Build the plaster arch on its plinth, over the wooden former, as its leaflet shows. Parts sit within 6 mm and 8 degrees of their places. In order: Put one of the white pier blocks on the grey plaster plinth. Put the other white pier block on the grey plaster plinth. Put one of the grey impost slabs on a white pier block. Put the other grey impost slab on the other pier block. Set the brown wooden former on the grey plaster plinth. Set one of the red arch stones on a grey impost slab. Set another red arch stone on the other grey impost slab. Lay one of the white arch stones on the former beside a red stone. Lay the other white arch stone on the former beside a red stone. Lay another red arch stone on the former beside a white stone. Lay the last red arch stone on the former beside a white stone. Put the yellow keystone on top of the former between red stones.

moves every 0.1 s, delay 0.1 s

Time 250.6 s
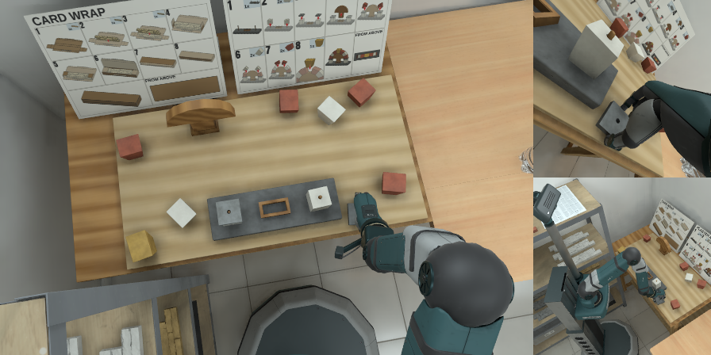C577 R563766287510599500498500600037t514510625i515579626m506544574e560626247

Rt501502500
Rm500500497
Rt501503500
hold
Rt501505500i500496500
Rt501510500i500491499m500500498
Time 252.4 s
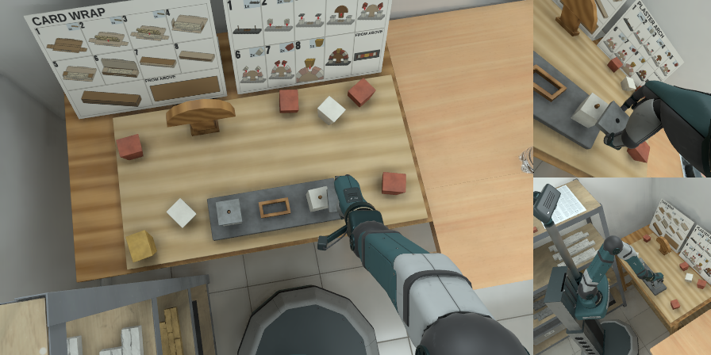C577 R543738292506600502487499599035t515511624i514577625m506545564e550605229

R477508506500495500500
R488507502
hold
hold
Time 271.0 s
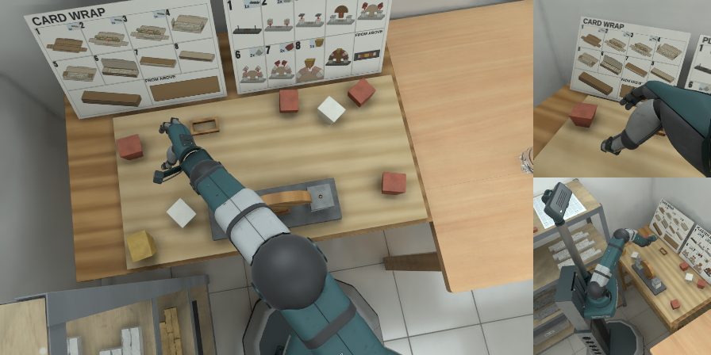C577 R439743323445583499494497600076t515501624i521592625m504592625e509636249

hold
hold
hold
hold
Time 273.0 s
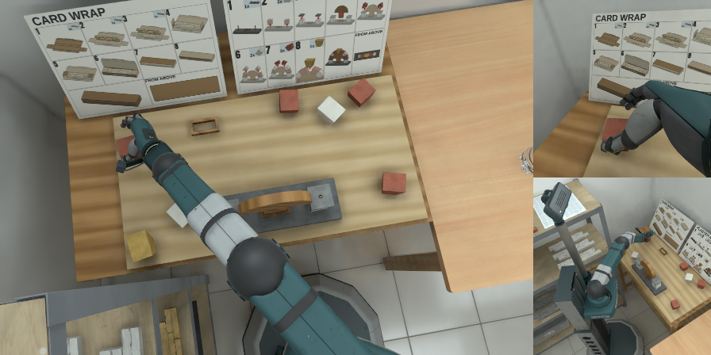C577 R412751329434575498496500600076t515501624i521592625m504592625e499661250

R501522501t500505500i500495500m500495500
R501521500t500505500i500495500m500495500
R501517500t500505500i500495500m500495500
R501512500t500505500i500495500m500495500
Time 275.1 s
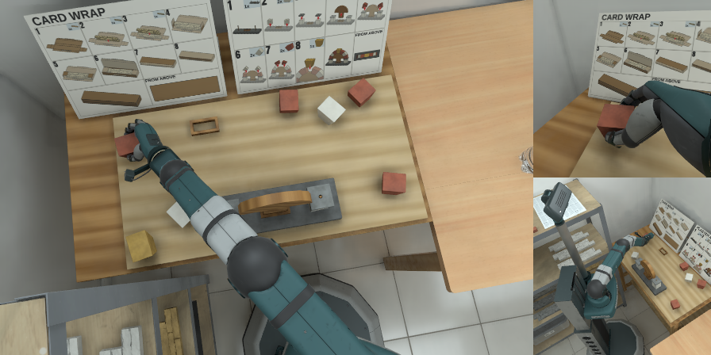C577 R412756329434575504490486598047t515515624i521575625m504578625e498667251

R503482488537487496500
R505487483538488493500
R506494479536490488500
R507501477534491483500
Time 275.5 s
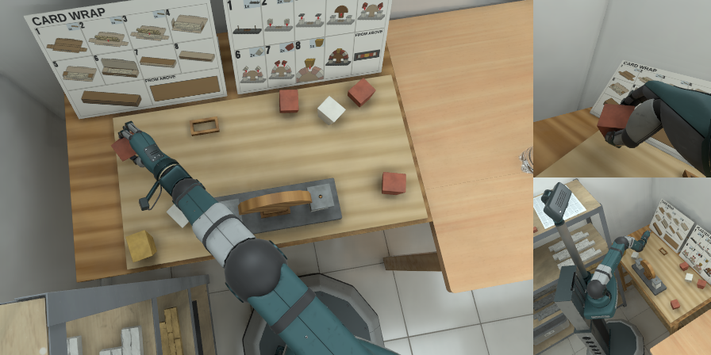C577 R414749325437571532470440574047t515515624i521574625m504578625e498662250

R506506477530491477500
R505509478525491472500
R505509480519490467500
R505509480514489465500
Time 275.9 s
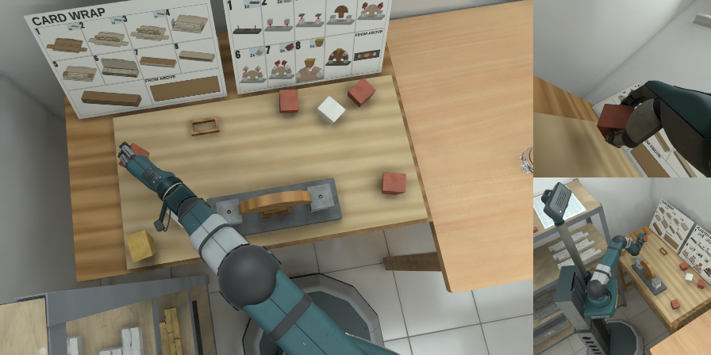C577 R418752317457572555438433540047t515515624i521574625m504578625e496659247

R505509481510488465500
R506510482507488468500
R505511486504490476500
R503511490502493485500
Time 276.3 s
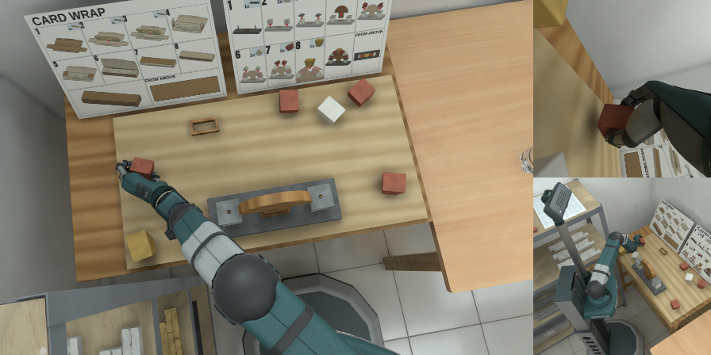C577 R422757310484578561408466519047t515515624i521574625m504578625e495651244

R501506495
R501502498
R501500499499500500500
hold
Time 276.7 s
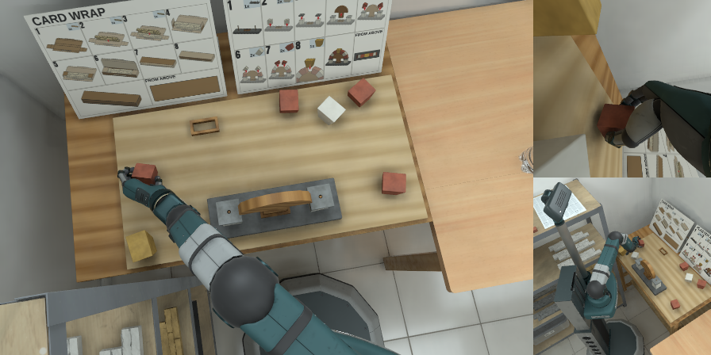C577 R422759308488578561404475514047t515515624i521574625m504578625e494650243

hold
R499502501501499498500
R499506501502498497500
R500507500
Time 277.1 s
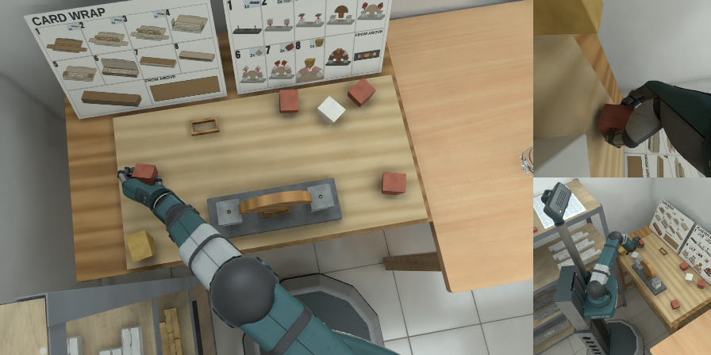C577 R422760308489578561404476513047t515515624i521574625m504578625e494650243

R500505499
R500502500
hold
R501500500
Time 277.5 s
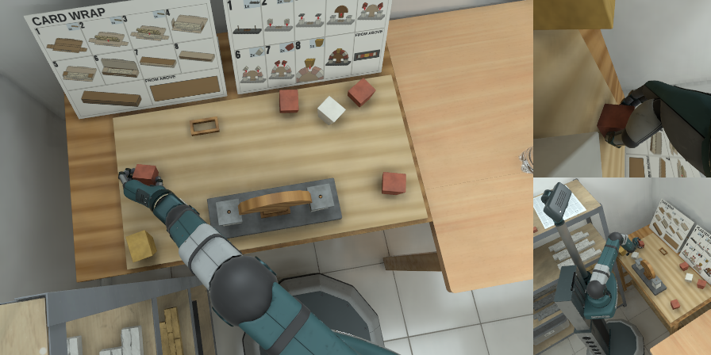C577 R422762308490578562403477512047t515515624i521574625m504578625e494652243

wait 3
Rt500517498i500490499m500494499
Rt500513499i500493499m500495499
R500499500496502501500t500510499i501494499m500496499
R500499501492504501500t500508499i500495499m500497499
R500499501493504501500t500507499i500496499
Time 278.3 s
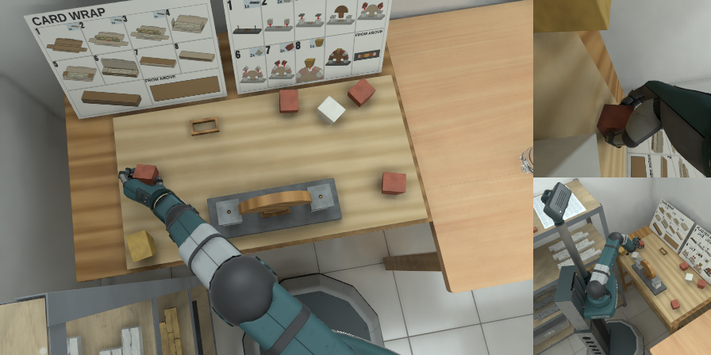C577 R422762308490580559404477515048t515514624i521575625m504578625e494652243

Rt500506500i500497500m500498500
Rt500505500i500498500
hold
R500500500t500504500i500498500m500498500
Rt500501500i500499500m500499500
Rt500499500i500501500m500501500
Rt500497500i500503500m500503500
Rt500495500i500505500m500506500
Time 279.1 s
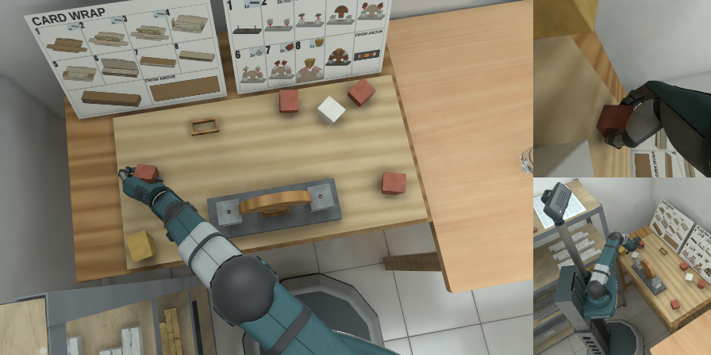C577 R422762308491583556404477519051t514512625i521576626m504579625e494651243

Rt500492500i500511500m500508500
Rt501495500m500506500
Rt501498500
hold
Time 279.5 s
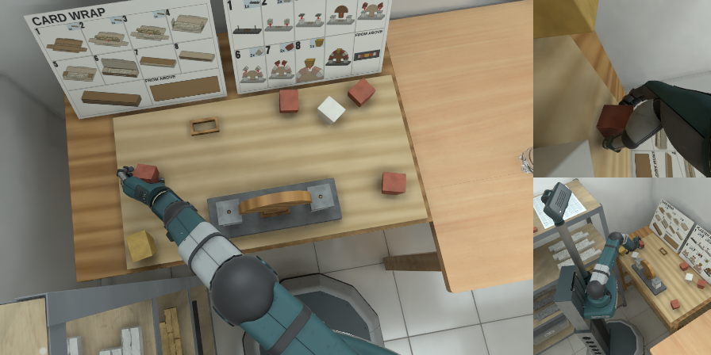C577 R422762308491583556404477519066t515506625i521587626m504587625e494651243

hold
R500485500499500499500t500498500i500502500m500502500
R500470501496501497500
R499466503488503492500
R498471505481505487500
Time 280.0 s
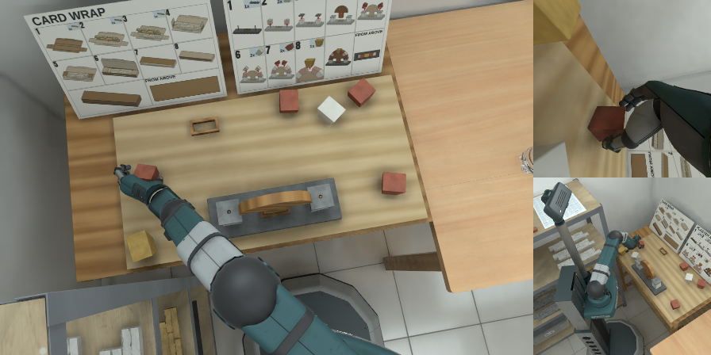C577 R422756308493584554404479520069t515505625i521589626m504589625e495646242

R498480505483505488500
R499489503490503493500
R500496501496502497500
hold
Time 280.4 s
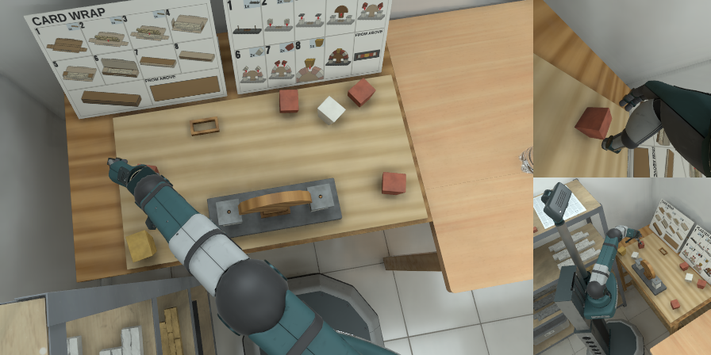C577 R422748309510594534404500528070t515504625i521589626m504589625e497641242

R500500500500500500500
hold
R500501500t500504500i500496500m500495500
R501510500
R501520500i500496500m500495500
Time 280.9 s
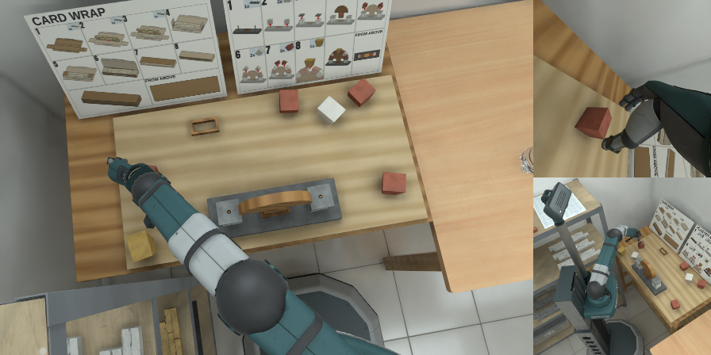C577 R422748309510594534404500528069t515504625i521589626m504588625e497642242

R500526500t500504500i500496500m500495500
R500526500i500495500m500495500
R500520499t500503500m500495500
R500514499t500504500i500495500m500495500
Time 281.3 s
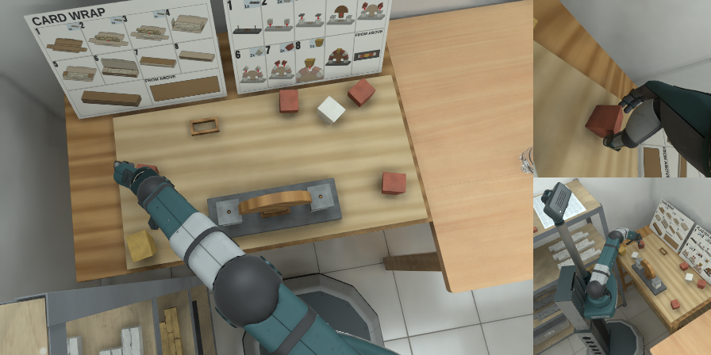C577 R422758309510594533404500528058t515509625i521583626m504582625e495649243

R500506500i500495500m500495500
Rt500504500i500495500m500495500
Rt500499500i500494500m500501500
Ri500495500
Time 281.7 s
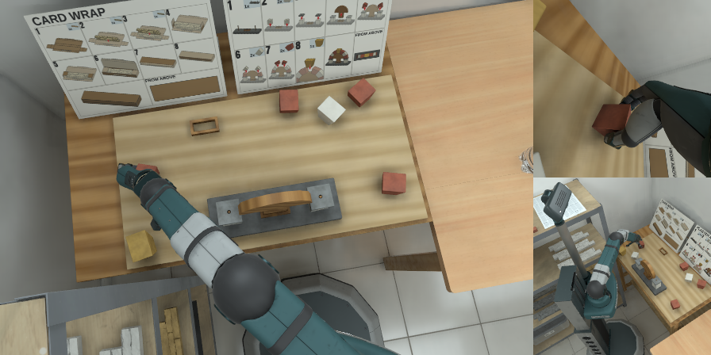C577 R422761309510594534404500528050t515512625i521577626m504577626e495651244

Ri500494500
Rt500504500i500499500m500497500
hold
R500500500499502500500
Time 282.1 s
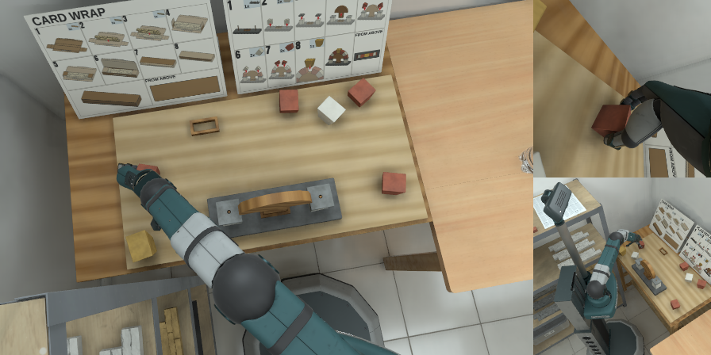C577 R422761309510594534404500528050t515511625i521573626m504578626e495651244

R500500501494507502500
R500500502489514504500i500499499
R500499503486518506500
R501499504486521508500
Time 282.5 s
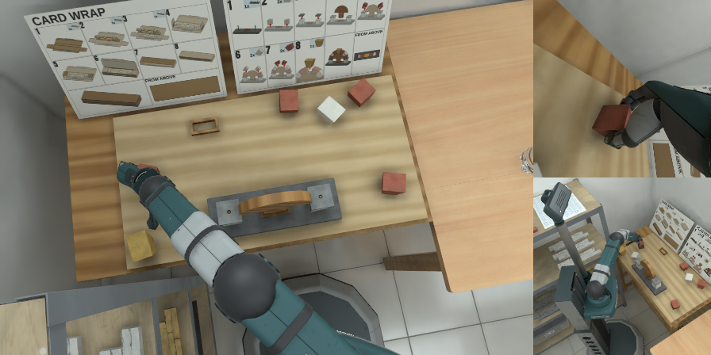C577 R422761309510596525408500538049t515512625i521574626m504577626e495652244

R502499504486522509500
R502499503487523510500
R502499503488523511500
R503500503489522512500
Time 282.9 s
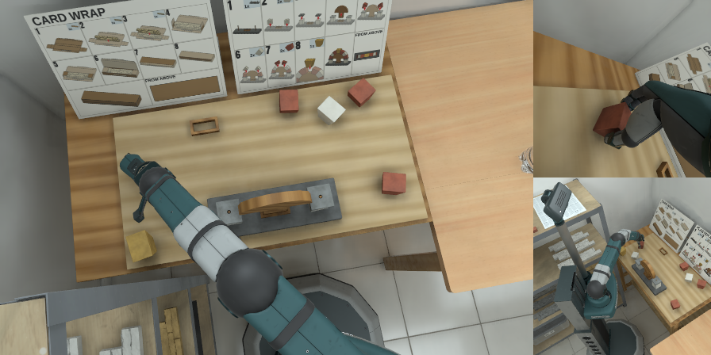C577 R422761310500600500427500569048t515512625i521574625m504577626e496653246

R503500502491519511500
R502500501494515509500
R501499500497508506500
R501500500499503502500
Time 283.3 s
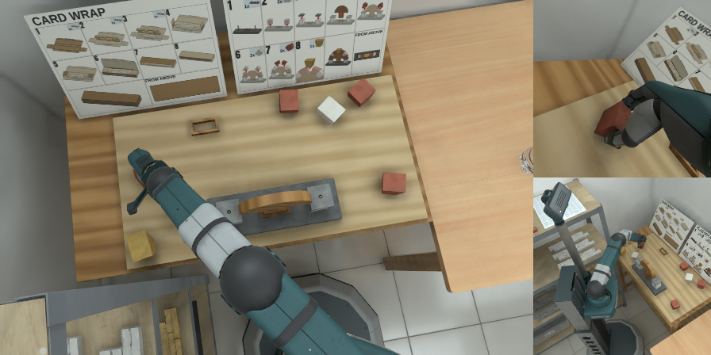C577 R422761310485598490446500584048t515512625i521574625m504577626e497652247

hold
hold
Rt501505499i500497500m500498499
Rt502512498i499493499m500496498
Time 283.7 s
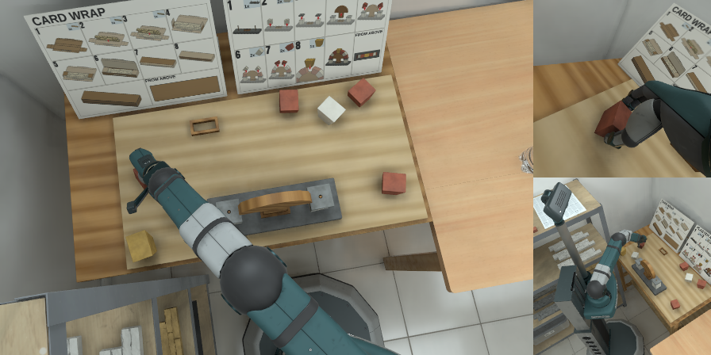C577 R422761310483598490448500586048t515512625i521574625m504576626e497652247

Rt502520497i499489498m500493498
R501497500500499499500t502522496i499487497m500492498
R508484498501497496500t501522496i500486497m501491498
R516470497501493492500i500485497
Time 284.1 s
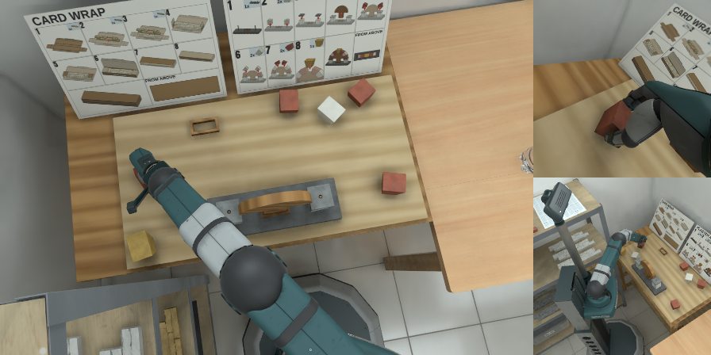C577 R423760310485598490447500585045t516514624i521574625m503576625e497652247

R526460495502487487500
R533458494502481482500
R536459494502477480500
R535461494501475479500
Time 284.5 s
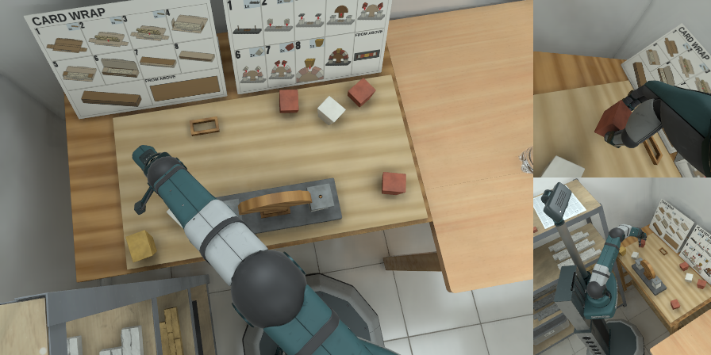C577 R435744308507599492431510572045t516514624i521573625m504575625e502637244

R534463494499474480500
R534464493498472480500
R534465493497470481500
R534467493495470482500
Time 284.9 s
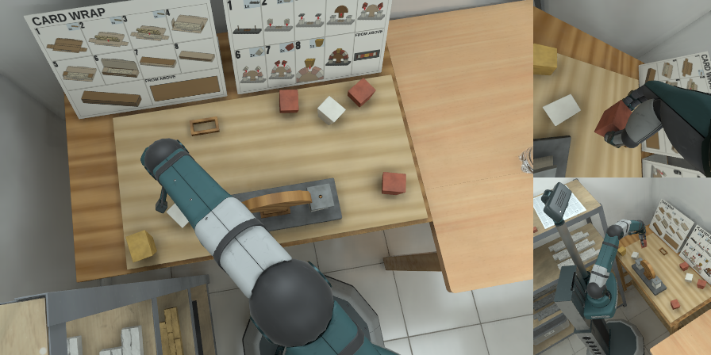C577 R451729306536593501414532541045t516514624i521573625m504575625e509625241

R535469494494469483500
R537471494493468484500
R539474493491468486500
R540476492489469487500
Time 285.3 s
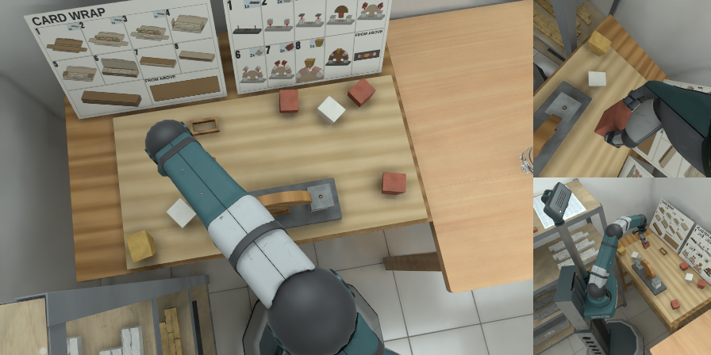C577 R469715303554583517417556491045t516514624i521573625m504575625e515617239

R543480493488469489500
R545483493487468491500t500522496i499486497
R548487492485469492500
R550491491483470494500
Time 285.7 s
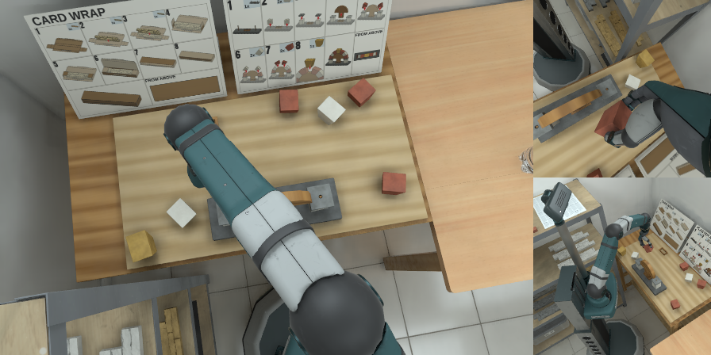C577 R485708301555579527436560452045t516514624i521573625m504575625e520613238

R552497492482471497500
R552503492481473499500
R553509492480475501500
R553514492479477504500
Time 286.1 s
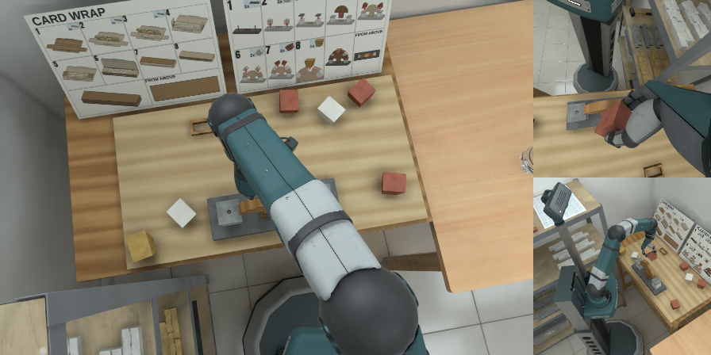C577 R507708298546585527465545418045t516514624i521573625m504575625e527610240

R554519492479480506500
R552524492480482509500
R545533493482484510500
R534539494484487510500
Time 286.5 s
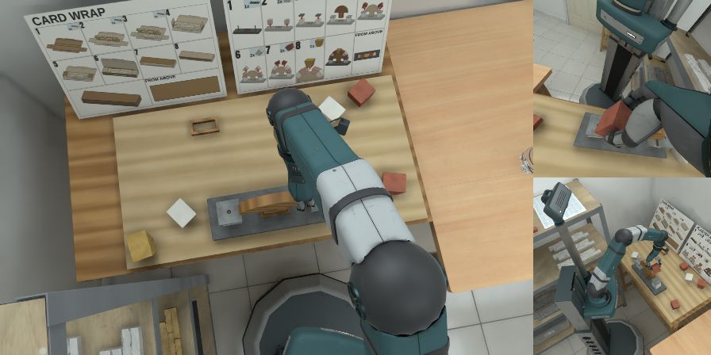C577 R529717295529595512489516402045t516514624i521573625m504575625e536613247

R517538496488489508500
R503531498493492505500
R497518498497496502500
hold
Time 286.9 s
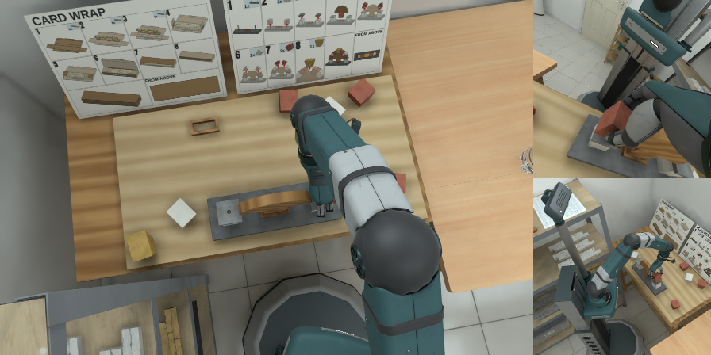C577 R535732293518598500502499400045t516514624i521573625m504575625e539623257

hold
hold
hold
R499504500500499500500
R498508500499499501500
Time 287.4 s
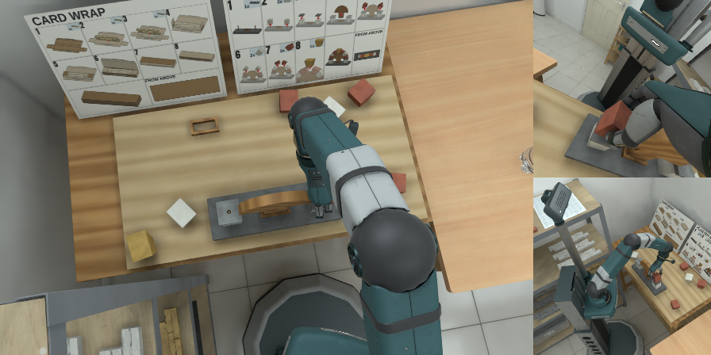C577 R535732293519598500502500400045t516514624i521573625m504575625e538623257

R498509500499499500500
R498507500
R498504499500499500500
R499503499
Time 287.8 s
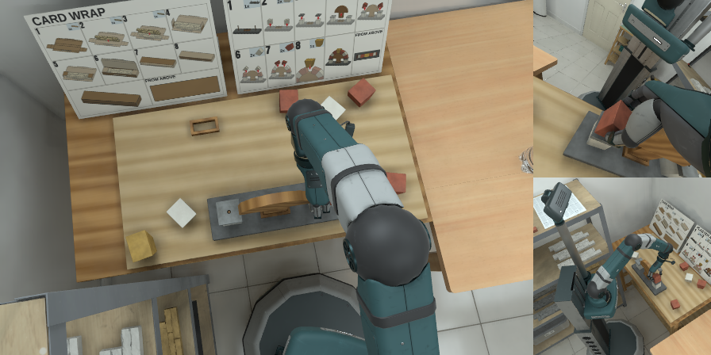C577 R534736293518598499504498400045t516514624i521573625m504575625e537626258

hold
hold
hold
hold
hold
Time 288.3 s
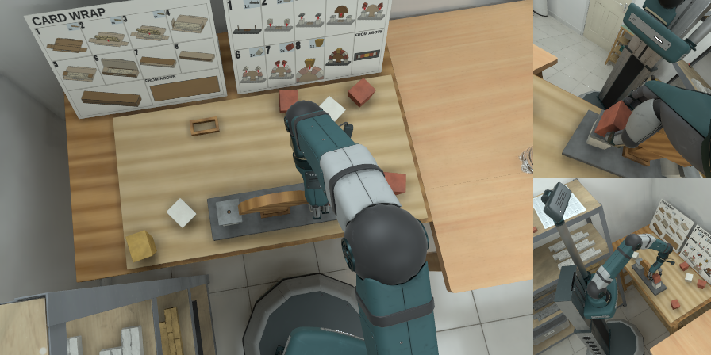C577 R534737293518598499504498400045t516514624i521573625m504575625e537626258

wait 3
Rt500511499i500493499m500496499
R501500500t501500500i500499500m500499500
Rt500498500i500502500m500502500
Rt500496500i500504500m500504500
Rt500492500i500512500m500511500
Rt499492500i500511500m500509500
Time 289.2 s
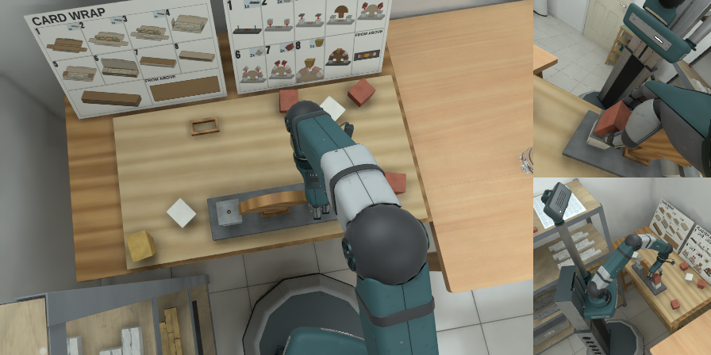C577 R534737293518598499504498400052t516511624i521576625m504578625e537626258

Rt500497500
Rt500501500
hold
Rt500502500
hold
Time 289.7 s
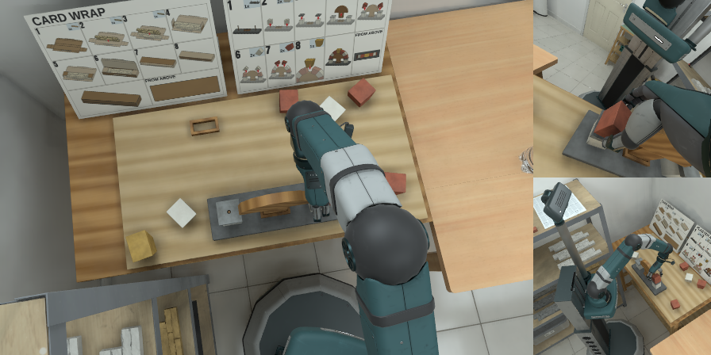C577 R534737293518598499504498400064t515507624i521586625m504586625e537626258

hold
R500483501502501499500t500498500i500503500m500503500
R501467503505504498500
R505459510512511496500i500502500
R510462519518518495500
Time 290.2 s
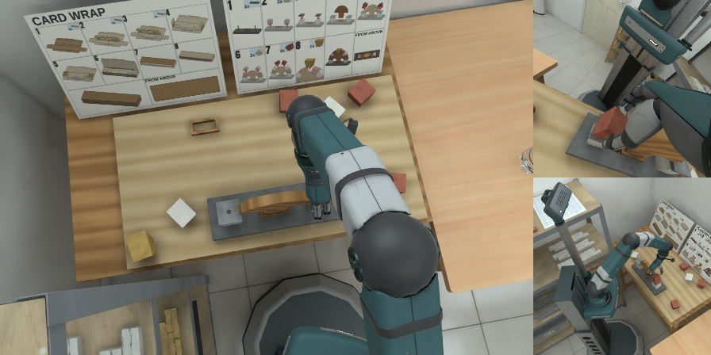C577 R534728294520598504500504400068t515506624i521588625m504588625e538622255

R513474529521523495500
R515488534522525495500
R515498537523526496500
R514503537523527498500
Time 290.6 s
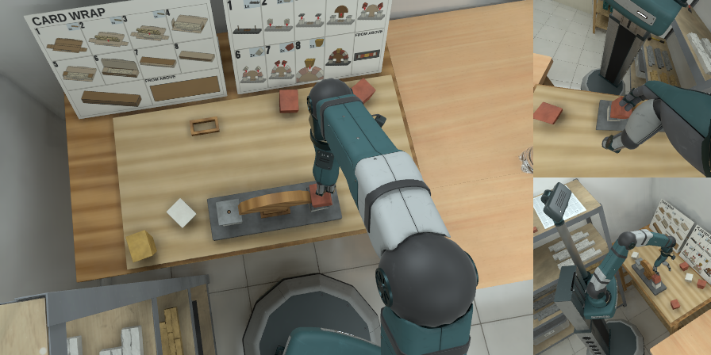C577 R540719307532591525468535412068t515505624i521589625m504589625e544613249

R513507535523528499500
R513509534523528501500
R513511533523528502500
R513513533523528504500
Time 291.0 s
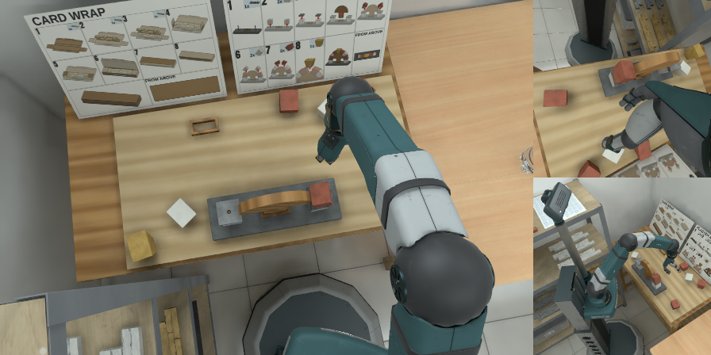C577 R547722325548579538436561454068t515505624i521589625m504589625e549612249

R513515533523528506500
R513516533523527507500
R512517532523526509500
R512519532523526511500
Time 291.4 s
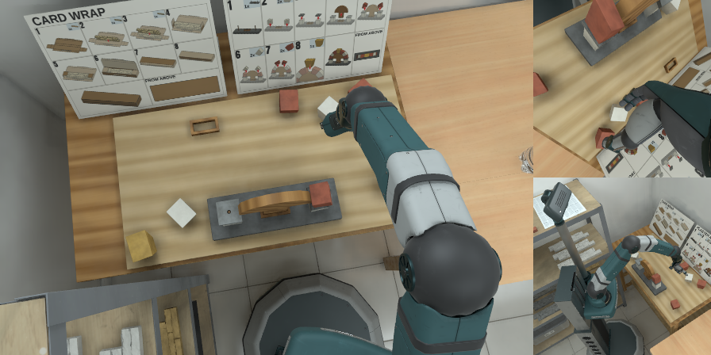C577 R554728339557572541420560504068t515505624i521589625m504589625e552615252

R512520532523525512500
R513522533523524514500
R513524534522523515500
R513525534522521516500
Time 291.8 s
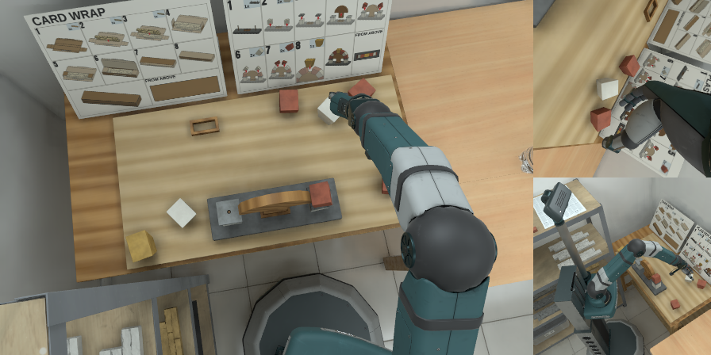C577 R559735352558570542420539545068t515505624i521589625m504589625e554621257

R513526535521518515500
R513526533519515514500
R510525525514510510500
R506522515508506506500
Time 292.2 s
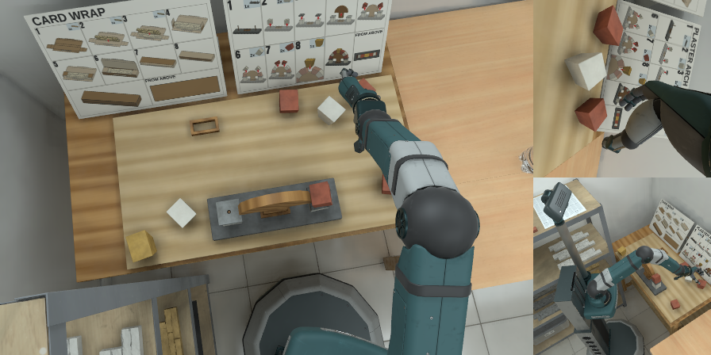C577 R565746366554570547430506571068t515505624i521589625m504589625e557635266

R502514506
R500506501
R499501500501500500500
R499500500
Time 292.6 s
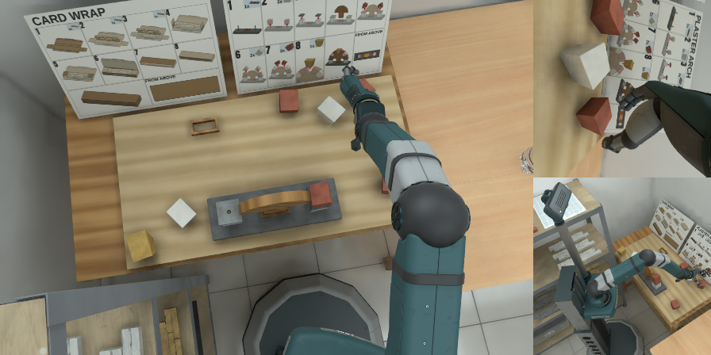C577 R566751369553570548433500574068t515505624i521589625m504589625e558642269

hold
hold
hold
R500509500t500505500i500495500m500495500
R500518500
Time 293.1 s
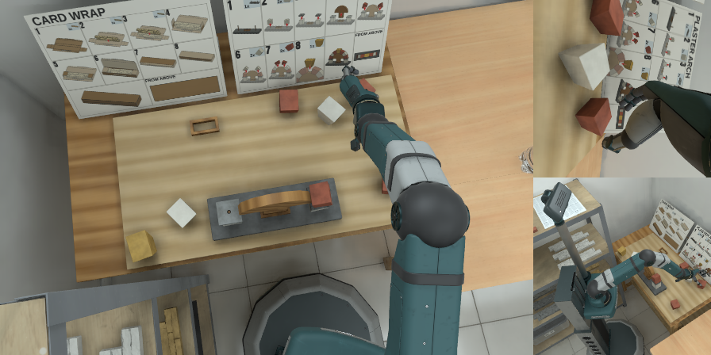C577 R566751369553570548433500574068t515505624i521589625m504589625e558643269

R500523500t500505500i500495500m500495500
R500521500t500505500i500495500m500495500
R499517499i500495500m500495500
R499512499t500504500i500495500m500495500
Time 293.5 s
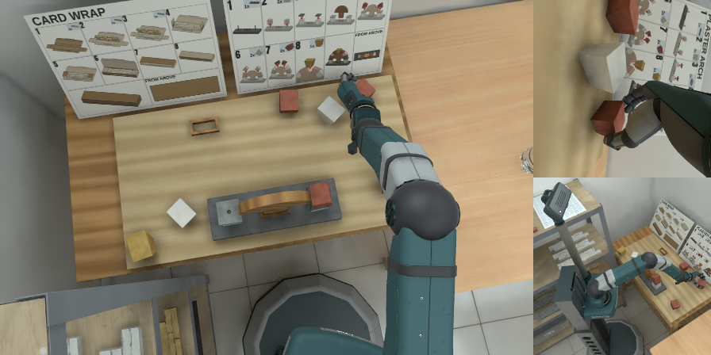C577 R566760369553570548433500574056t516511624i521582625m504582625e558649271

R500506500t499504500i500495500m500495500
R500502500t499504500i500495500m500495500
Rt500504500i500495500m500495500
Ri500498500m500499500
Rt501512498i500494499m500498499
